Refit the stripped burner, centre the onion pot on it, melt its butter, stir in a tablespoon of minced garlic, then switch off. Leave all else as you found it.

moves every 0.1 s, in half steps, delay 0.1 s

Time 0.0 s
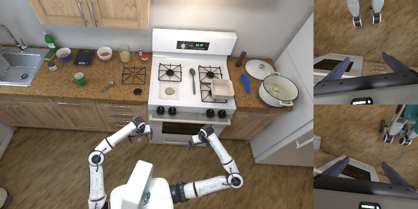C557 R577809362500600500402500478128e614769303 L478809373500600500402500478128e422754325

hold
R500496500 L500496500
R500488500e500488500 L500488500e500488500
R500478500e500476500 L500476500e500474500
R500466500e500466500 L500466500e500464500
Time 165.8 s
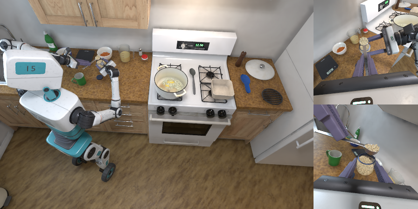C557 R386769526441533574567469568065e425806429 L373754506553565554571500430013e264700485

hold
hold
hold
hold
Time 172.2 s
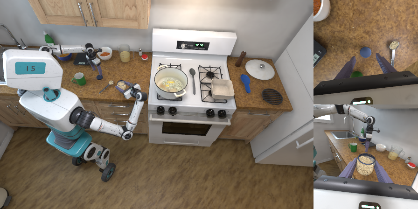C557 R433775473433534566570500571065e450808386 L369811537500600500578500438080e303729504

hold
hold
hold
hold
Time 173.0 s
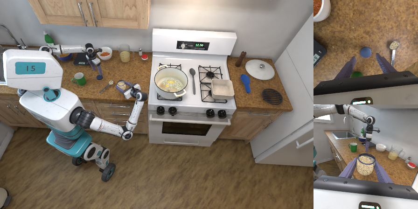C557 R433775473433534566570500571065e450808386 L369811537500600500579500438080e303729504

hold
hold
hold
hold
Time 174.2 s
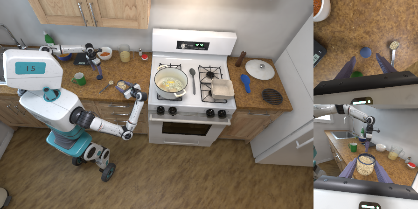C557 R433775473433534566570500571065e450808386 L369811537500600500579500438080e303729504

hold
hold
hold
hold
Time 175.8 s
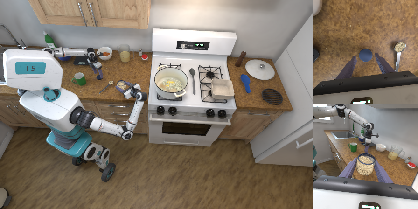C557 R433775473433534566570500571065e450808386 L369823537500600500579500438074e304734505

L500528500
L500518500
L500508500
hold
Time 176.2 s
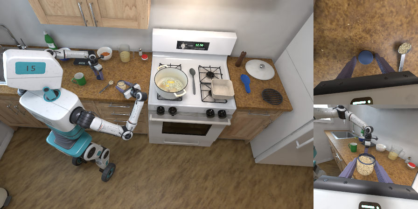C557 R433775473433534566570500571065e450808386 L369828537500600500579500438074e304738506

L500502500
L500500500500500500460
L500500500500500500460
L500500500500500500460
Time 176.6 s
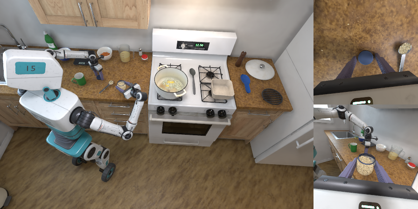C557 R433775473433534566570500571065e450808386 L369828537500600500579500438074e304738506

hold
L500500500500500500460
L500500500500500500490
L500500500500500500490
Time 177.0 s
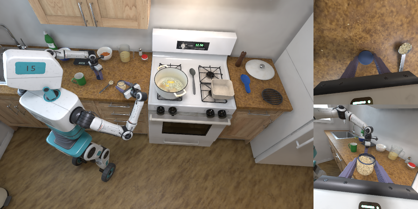C557 R433775473433534566570500571065e450808386 L369828537500600500579500438058e305738506

L500500500500500500490
hold
hold
hold
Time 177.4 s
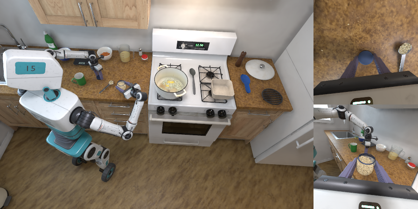C557 R433775473433534566570500571065e450808386 L369828537500600500579500438058e305738506

hold
hold
hold
hold
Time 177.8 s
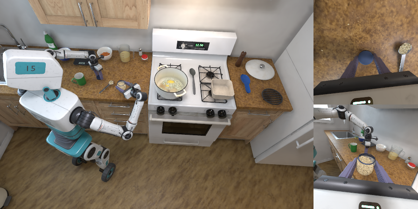C557 R433775473433534566570500571065e450808386 L369828537500600500579500438058e305738506

hold
hold
hold
R459500519 L500454497500492500500
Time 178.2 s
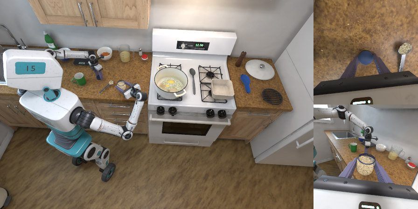C557 R433775473433534566570500571065e450808386 L369828537500600500579500438058e305738506

R421500537 L500408493500484500500
R404498541 L497392490500474500500
R404498541e474518536 L498396487500464500500
R405498543e473516541 L500396486498460501500
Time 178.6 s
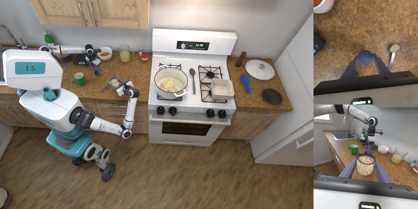C557 R419775479433535566570500571065e447810390 L369812536501600500585500448058e302729504

R405496543e474512543 L500396486498458501500
R407498542e472510544 L500396486500458500500
R407498542e469508546 L500396486500458500500
R405498543e467506550 L498398484498458501500
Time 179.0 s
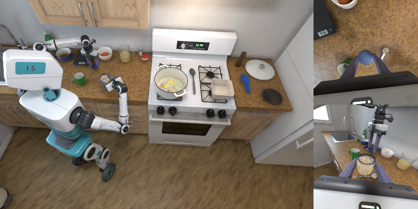C557 R396775490433534566570500571065e441813400 L369786532501600501598500482058e301717500

R405498543e464504553 L501400480498458501500
R405498543e461502555 L504404468500454500500
R412496538e460500551 L507414451500448500500
R445498522 L511440426500446500500
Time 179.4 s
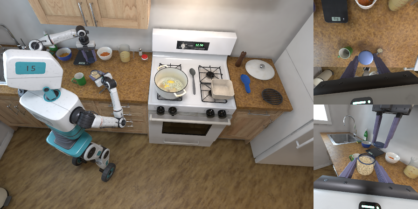C557 R375775499433534566570500572065e433813411 L369764526501600500599499517058e302707493

L516468408498446501500e494452457
L520488400498450501500
L519502403498454501500
L512518427500466500500
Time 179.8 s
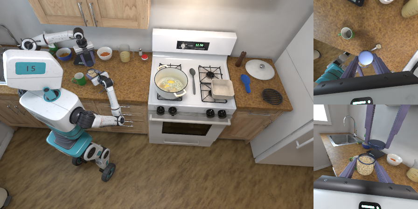C557 R371775501433534566570500571065e430813415 L373758506500600501584500554058e302697484

L505526459499480498500
L503518483
L502506496
hold
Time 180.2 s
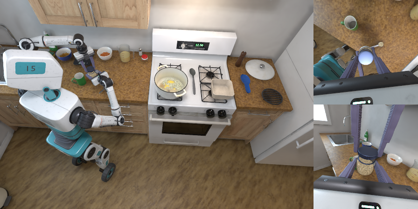C557 R371775501433534566570500571065e430814415 L374762497500600500576500564058e301694480

L500500500500500500500
hold
hold
hold
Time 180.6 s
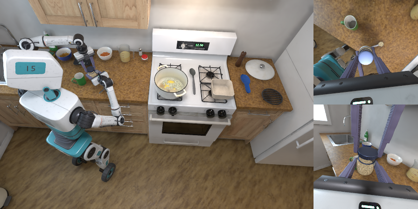C557 R371775501433534566570500571065e430813415 L374762497500600500576500565058e301694481

hold
hold
hold
hold
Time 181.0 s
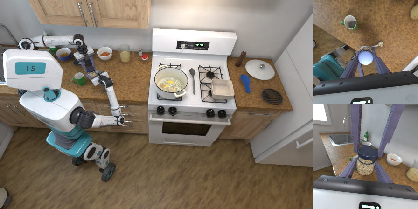C557 R371775501433534566570500571065e430813415 L374762497500600500576500564058e301694481

hold
hold
hold
hold
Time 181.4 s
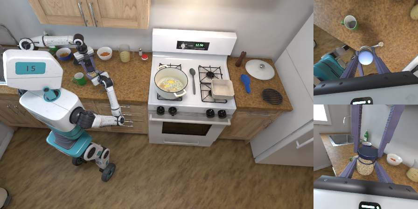C557 R371775501433534566570500571065e430813415 L374762497500600500576500564058e301694481

hold
L500506503
L500512503
L498514501
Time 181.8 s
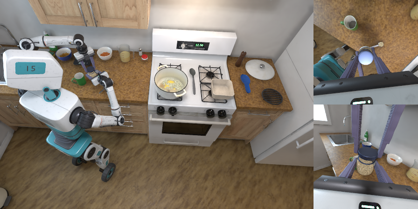C557 R371775501433534566570500571065e430813415 L374762498500600500576500564058e301694481

L500514500
hold
L500508500500504500500
L500508500500530500500
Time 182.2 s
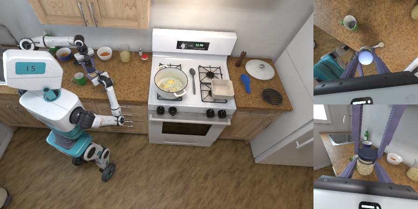C557 R371776501433535566570499571065e430813415 L374764498500600500577500564058e301694481

L500508500500558500500
L500502500499568498500
L500502500500570500500
L500500500500570500500
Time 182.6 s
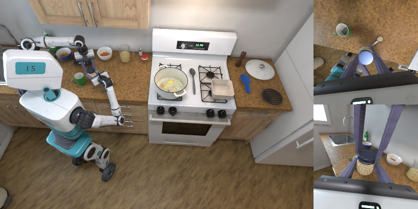C557 R371775501433534566570500571065e430813415 L374765498500600500594500534058e300697484

L500500500500570500500
L500500500500570500500
L500502500500570500500e499512513
L500500500499570498500
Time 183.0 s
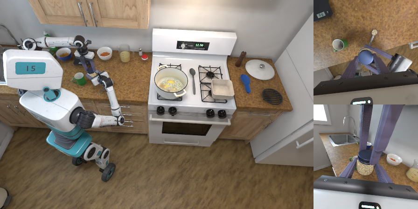C557 R371775501433534566570500571065e430813415 L374765498500600501598500480058e300701488

L500500500499570498500
L500500500500570500500
L500500500500570500500
L502500499500562500500
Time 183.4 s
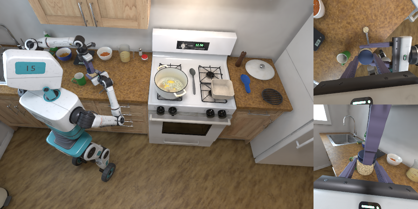C557 R371775501433534566570499571065e430813415 L374765498500600500569500428058e299704491

L500500500500550500500
L500500500499542498500
L500500500499538498500
L500500500500536500500
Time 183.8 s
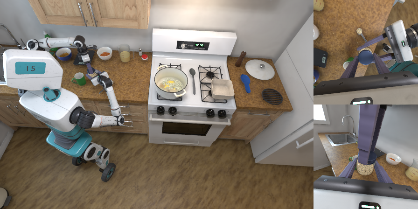C557 R371775501434534567571499570065e430813415 L374765498500600500540500408058e300707494

L499500498500532500500e500502500
R499498498501494502500 L499500498500522500500
R499498498
hold
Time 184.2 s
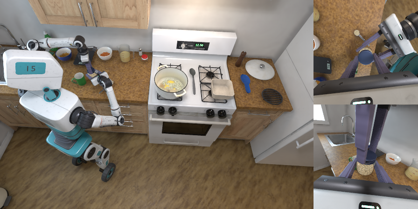C557 R371775502435534568572500569065e430814415 L374765498500600501526501403058e300708494

hold
R499500498500494500531
hold
hold
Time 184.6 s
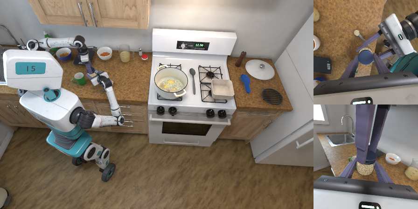C557 R371775502435534568572499569065e430814415 L374765498500600501525501403058e300708494

hold
hold
L501498502
hold
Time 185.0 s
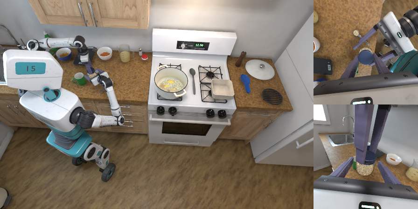C557 R371775501434534567571499571096e430814415 L374765498500600500522500402058e300708494

hold
hold
hold
R528484470
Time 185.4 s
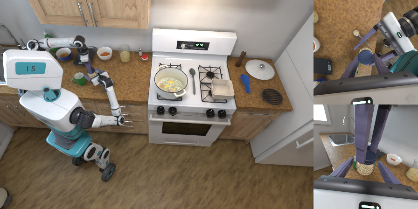C557 R371775501433534566570500571096e430813415 L374765498500600500522500403058e300708494

R560470443
R578470440497502500500
R584476453494506499494e544482472 L494500502
R593488478485518496500e544472483 L457504518500498500500
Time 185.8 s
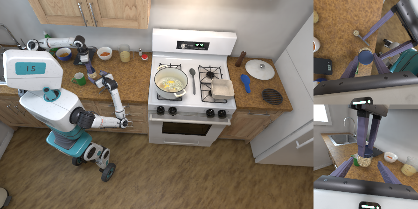C557 R384769491434535567571500570096e437811410 L374765498500600500523500403058e300708494

R602500501477528492489e550458494 L419506535
R606504515474532491500 L401508541499498498500
R610506517474532491495 L401508541498496501500
R612506516476532490500 L403508539
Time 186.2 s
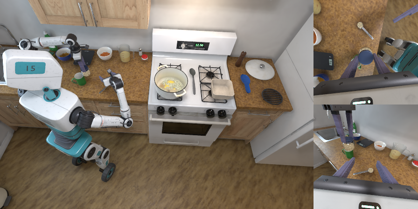C557 R404769490448547571583506556085e448803407 L359767504501600500524500403058e285710497

R609506516476534490495 L404508541500498503500
R606506515474534491500e550436487 L401508541500496500500e417522490
R607506512474532491495e551428481 L401510541500496500500e419522486
R610506510476532490500e543428484 L404508541e426526486
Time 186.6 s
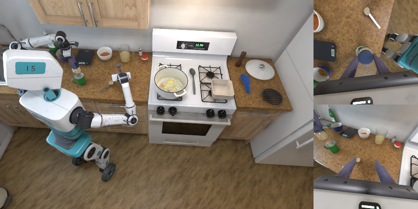C557 R431771494472566570595509529070e458790406 L335769515501600500527500404058e265715497

R609506511476534490495e531434492 L404508541500498503500e432530484
R609506511476534490500e524434500 L402510542501496502500e434530480
R609504511477532492495e517436507 L401510541
R607504510477532492500e512436516 L404510541500498500500
